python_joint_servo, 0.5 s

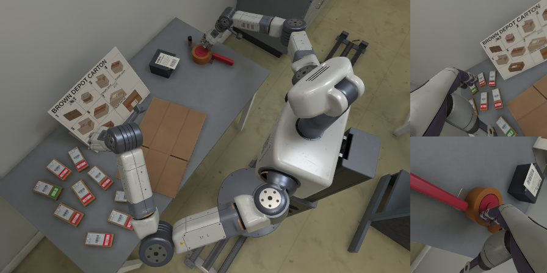R joints 47 67 -56 66 79 -53 -82, 567 -607 100, 22 -60 -77, 41 77 -49, 96, tips 15 -12 123, 21 106 124, 4 106 125, -13 107 122, -28 104 102. L joints 73 43 -42 104 55 -102 41, 591 239 416, 0 0 -100, -100 0 0, 96, tips 15 12 123, 21 -106 124, 4 -106 125, -13 -107 122, -28 -104 102. Torso joints 755. Base. Camera 212 418 1227, 13 -37 -92, -92 -40 3
right.servo_j([0.812, 1.164, -0.975, 1.156, 1.377, -0.921, -1.435])
right.gripper.move(0.096)
right.move_thumb(0.015, -0.012, 0.123)
right.move_index(0.021, 0.106, 0.124)
right.move_middle(0.004, 0.106, 0.125)
right.move_ring(-0.013, 0.107, 0.122)
right.move_little(-0.028, 0.104, 0.102)
left.servo_j([1.279, 0.749, -0.730, 1.812, 0.966, -1.786, 0.711])
left.gripper.move(0.096)
left.move_thumb(0.015, 0.012, 0.123)
left.move_index(0.021, -0.106, 0.124)
left.move_middle(0.004, -0.106, 0.125)
left.move_ring(-0.013, -0.107, 0.122)
left.move_little(-0.028, -0.104, 0.102)
torso.move(0.755)
base.move(0.000, 0.000, 0.000)

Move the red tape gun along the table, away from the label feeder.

right.servo_j([0.842, 1.184, -0.967, 1.010, 1.784, -1.305, -1.757])
left.servo_j([1.278, 0.750, -0.730, 1.813, 0.966, -1.786, 0.711])
